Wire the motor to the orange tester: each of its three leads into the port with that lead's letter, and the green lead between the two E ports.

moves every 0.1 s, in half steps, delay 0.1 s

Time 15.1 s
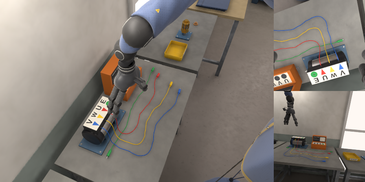C550 R492679393500600500428500430152t500408677i515590678m485590678e581556449

R501498498
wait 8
R501500498t500501500i500499500m500499500
R505506511t500509500i500491500m500491500
R508512523500502500500t500512500i500488500m500488500
R512518538500506500500t500511499i500489499m500489499
R516526550500506500500t500508499i500490499m500490499
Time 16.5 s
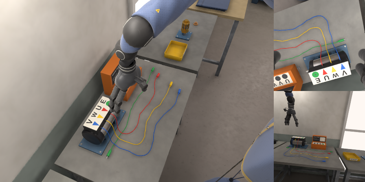C550 R493681397500600500428500431138t500419677i515579679m485579679e582558453

R520534563500506500500t500506500i500489500m500489500
R522538569500508500500t500506500i500488500m500488500e523520548
R523540575502510501500t500506500i500488500m500488500
R525542579502510501500t500507500i500488500m500488500
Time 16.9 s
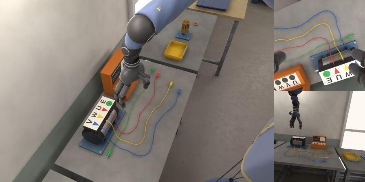C550 R497688409500600500424500435119t500426677i515567678m485567678e586561461

R525544579500512500500t500508500i500488500m500488500
R525544579500512500500t500509500i500488500m500488500e528530551
R524544578500512500500t500509500i500488497m500488497e527528546
R527544580501514498500t500509500i500488491m500488491
